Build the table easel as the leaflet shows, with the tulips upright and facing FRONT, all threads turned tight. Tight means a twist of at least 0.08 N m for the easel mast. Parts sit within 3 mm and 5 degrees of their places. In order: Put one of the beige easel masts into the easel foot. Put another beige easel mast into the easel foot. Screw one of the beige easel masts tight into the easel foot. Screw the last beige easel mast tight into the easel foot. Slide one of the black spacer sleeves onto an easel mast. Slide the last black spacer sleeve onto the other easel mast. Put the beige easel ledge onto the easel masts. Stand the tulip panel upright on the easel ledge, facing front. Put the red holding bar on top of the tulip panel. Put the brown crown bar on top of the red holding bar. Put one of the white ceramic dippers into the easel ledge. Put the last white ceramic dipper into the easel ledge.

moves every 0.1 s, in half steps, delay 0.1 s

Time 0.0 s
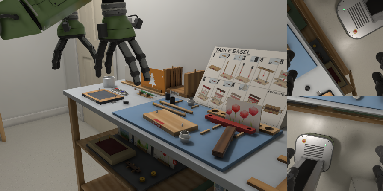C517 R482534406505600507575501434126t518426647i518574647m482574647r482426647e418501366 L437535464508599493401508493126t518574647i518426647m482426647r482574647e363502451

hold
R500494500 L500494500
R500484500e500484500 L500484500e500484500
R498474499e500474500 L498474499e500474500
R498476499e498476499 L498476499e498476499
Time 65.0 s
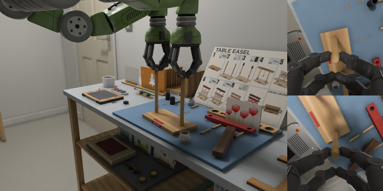C517 R529541442500600500598500478009t518488647i518513647m482507644r482495644e484484379 L509542476500600500600500502008t519512646i518488646m482495643r482506643e442502446

R496500501498524499500m500497499
R498500499 L498500499499504502500
hold
Rm500496498 L498500499
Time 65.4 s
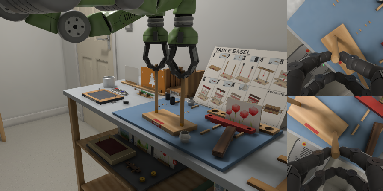C517 R528542443500600500595500468009t518488646i518513647m482507644r482495644e484483379 L509542476500600500600500490008t519512646i518488646m482495643r482506643e442502446

Rt500507498i500490497m500497499r500503499 Lt500490496i500513494m500508496r500492496
Rt500502499i500497499m500499500r500501500 Lt500497499i500505499m500503499r500497499
Rt500499500i500501500m500501500r500499500 Lt500501500i500499500m500499500r500501500
Rt500499500i500501500m500501500r500499500 Lt500501500i500499500m500499500r500501500
Rt500498500i500502500m500502500r500498500 Lt500502500i500498500m500498500r500502500
Rt500498500i500502500m500503500r500497500 Lt500502500i500498500m500498500r500502500
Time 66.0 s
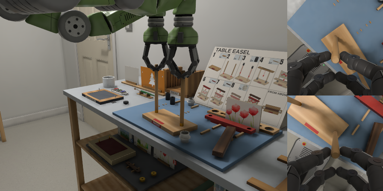C517 R528542443500600500595500468013t518486647i518515647m482509644r482493644e484483379 L509542477500600500600500491013t519515646i518486646m482493644r482508643e442502446

Rt500494500i500505500m500507501r500493501 Lt500504500i500495500m500493501r500505501
Rm500507501r500491501 Lt500504500i500496500m500491502r500507502
Rm500507502r500491502 Lm500491502r500508502
Ri500501499 Li500498500m500494502r500507502
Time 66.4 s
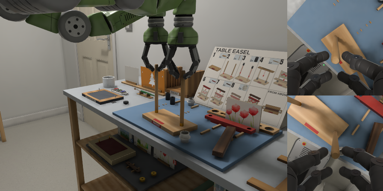C517 R528542443500600500595500468023t518481647i518520647m482517646r482484646e484483379 L509542477500600500600500491021t519519646i518482646m482484646r482516645e442502446

R501500498500492500500m500503501r500496501 L501498498501492498500m500496501
R507500498500454500500m500502501e507514504 L506498500501452498500
R513498498500412500500 L510498501500412500500
R515498500500392500500 L514498502500392500500
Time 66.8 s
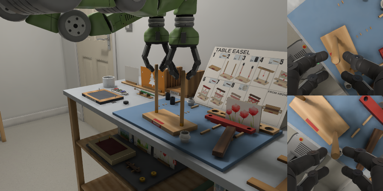C517 R530542442500600499600500501023t518480647i518520646m482519647r482481646e485485380 L510542477500600500597500524022t519519646i518481646m482481646r482519646e442501446

R514498502500388500500 L515498506500388500500m500499500
R513498506500386500500 L512498510500388500500
R512498510500386500500 L509498513501386498500
R509498513502388501500 L504498514501386498500
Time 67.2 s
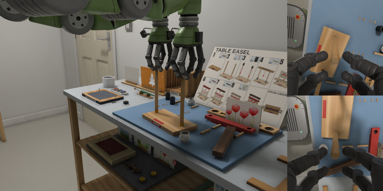C517 R533542444500600500558500582023t518480647i518520646m482519647r482481646e488488382 L513542480500600500537500593022t519519646i518481646m482480646r482519646e444496447

R507498512500388500500 L500498515500388500500
R502498515500386500500 L497498516500388500500
R497498516500386500500e507504512 L495498515500388500500e502488509
R495498515500388500500 L492500514500388500500
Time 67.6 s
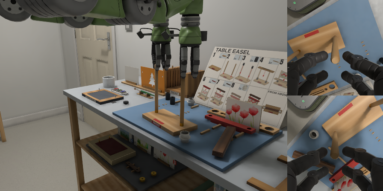C517 R534542448500600500477500597023t518480647i518520646m482519647r482481646e489490385 L513542483500600500455500589022t519519646i518481646m482480646r482519646e445491449

R492500514500388500500 L488498513500388500500
R488498513502388501500 L485498510500388500500
R486498511502388501500 L483498507501388498500
R484498506500388500500 L482498503500386500500
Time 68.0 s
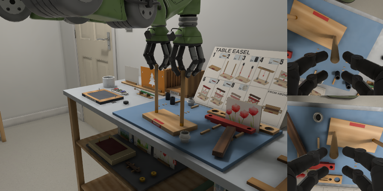C517 R532541451500600500418500557023t518480647i518520646m482519647r482481646e490493388 L511542485500600500407500536022t519519646i518481646m482480646r482519646e442488449

R482498503500386500500 L481498501500386500500
R481498501500386500500 L482498497500388500500
R482498497500388500500 L483498493500388500500
R483498493502388501500e498508501 L484498491500388500500e489492495
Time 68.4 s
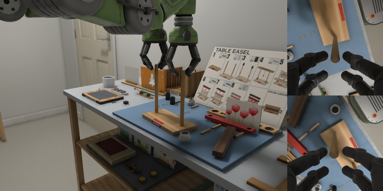C517 R529541451500600500403500477023t518480647i518520646m482519647r482481646e488496388 L507541485500600500411500455022t519519646i518481646m482480646r482519646e439484448

R484498491502388501500e497502497 L485500487500388500500e490504493
R485498487501388498500e497498497 L488498484500388500500e492512493
R488500484500388500500e495498494 L491498483500386500500e495514494
R491500483500386500500e499498498 L495498482500386500500e497510495
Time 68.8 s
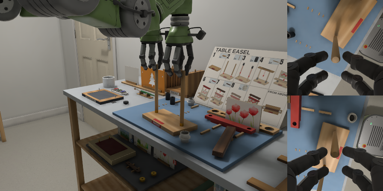C517 R526541449500600500452499412023t518480647i518520646m482519647r482481646e486497385 L505541482500600500474500403022t519519646i518481646m482480646r482519646e437486446

R495498482502394501500e497500495 L499498483500396500500e499506496
R497498489502434501500 L499500489500434500500
R497500495500476500500
L499498498500496500500
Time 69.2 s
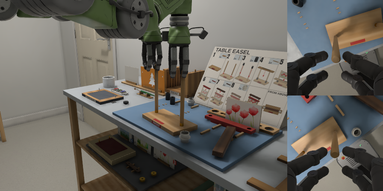C517 R525541447499600500502500400023t518480647i518520646m482519647r482481646e485497384 L505542480500600500524500403022t519519646i518481646m482480646r482519646e436486445

hold
hold
R499498498t500504500i500498500m500497500r500502500 Lt500498500i500502500m500502500r500498500
Rt500506500i500496500m500494500r500505500 Lt500495500i500504500m500504500r500496500
Ri500496500 Lm500504500
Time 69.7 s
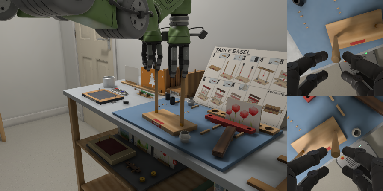C517 R525541447499600500501500400020t518482647i518519646m482518647r482482646e485497384 L505541480500600500524500403020t519518646i518481646m482481646r482518646e436486445

Rt500506500i500496500m500494500r500505500 Lt500495500i500504500m500504500r500496500
Rt500506500i500496500m500494500r500505500 Lt500495500i500504500m500504500r500496500
Rt500501499i500496500m500494499r500505500 Lt499500500i500504500m500504500r500496500
Ri500501500m500494499r500505500 Li500504500m500504500r500496500
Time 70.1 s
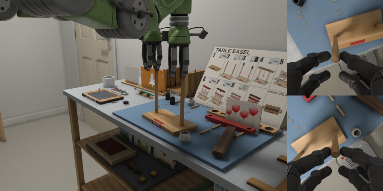C517 R525541447499600500501500400011t518488648i518515647m482511647r482488647e485497384 L505541480500600500524500403011t519513647i518486646m482486646r482513646e436486445

Rm500494500r500505500 Lt500501499i500499500m500505500r500496500
Ri500501500r500505500 Li500499500r500496500
Rr500505500 Lm500505500r500496500
Rt500509497i500487495m500488494r500512494 Lm500505500r500496500
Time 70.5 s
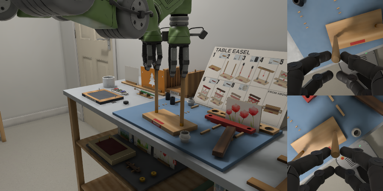C517 R525541447499600500501500400013t518487646i518516647m482506647r482492647e485497384 L505541480500600500524500403013t518515646i518486647m482491646r482509646e436486445

Rt500518492i500474488m500476485r500524486 Lm500505500r500496500
Rt501524487i500466480m500467476r500532477 Lt500492497i500513495m500511494r500489494
Ri500468481 Lt500483492i500525487m500523486r500477486
R498498499500508500500t500524487i500467481m500468478r500532479 L498498499500508500500t500476488i500533480m500531478r500468478
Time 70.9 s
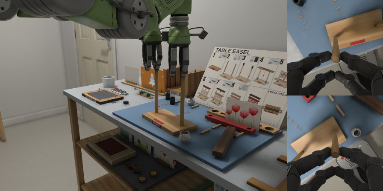C517 R525541447499600500501500400007t519489646i518513646m482504646r482495645e485497384 L505542480500600500524500403008t518513646i518489645m482495645r482505645e436486445

R501498504500546500500 L498498506500546500500i500531481
R503498511501588498500 L498498512500588500500i500531482
R504500514501610498500 L500500515500608500500
R507500512500612500500 L504500516500612500500
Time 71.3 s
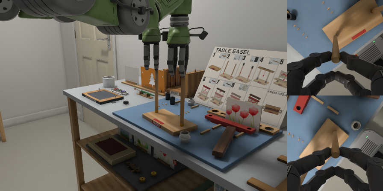C517 R526541450500600500440500420007t518489646i518513646m482504646r482495646e486494385 L505542483500600500461500408007t519512645i518489645m482495645r482505645e437488447

R510500509502612501500 L507500512500614500500
R513500506502614501500 L509500511500614500500
R513500504500614500500 L512500508500612500500
R515500500500612500500 L513500506500612500500
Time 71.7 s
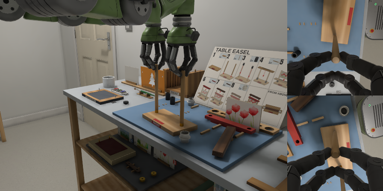C517 R529541451500600500402500481007t518489646i518513646m482504646r482495646e488489386 L507542485499600500409499458007t519512645i518489645m482495645r482505645e441491449

R513500498500612500500 L514500502500614500500
R514500494500614500500 L515500498500614500500
R513500491500614500500 L514500494500614500500
R510500488500612500500 L513500491500612500500
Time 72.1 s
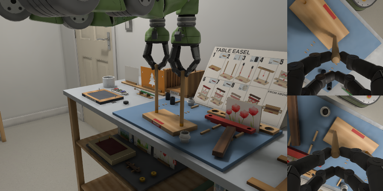C517 R533542450500600500420500560007t518489646i518513646m482504646r482495646e489484386 L511542485499600500408499540007t519512645i518489645m482495645r482505645e444493450

R506500485500612500500 L510500488500612500500
R505500485501614498500 L508500486500614500500
R501500484501614498500 L505500485500614500500
R497500482500614500500 L501500484498612499500
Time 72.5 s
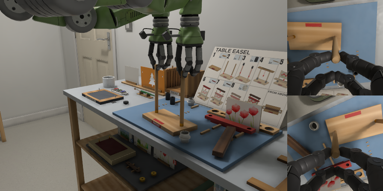C517 R534542447501600500492500600007t518489646i518512646m482504646r482495646e488481384 L514542482499600500469499595007t519512645i518489645m482495645r482505645e446496449

R494500484502612501500 L497500482498612499500
R492500485500612500500 L494500484500614500500
R487500488500612500500 L490500485501614498500
R484500489500614500500 L488500486500612500500
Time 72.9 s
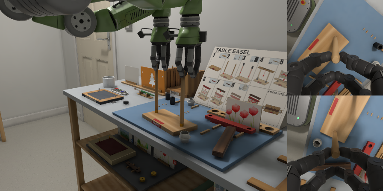C517 R533542443500600500576500565007t518489646i518513646m482504646r482495646e487477381 L513542478500600500559500581007t519512645i518489645m482495645r482505645e445500448

R481500492500614500500 L485500487500612500500
R481500494500612500500e497512497 L484500491498612499500e489506495
R480500498500612500500 L481500494498614499500
R481500501500606500500 L480500496500606500500
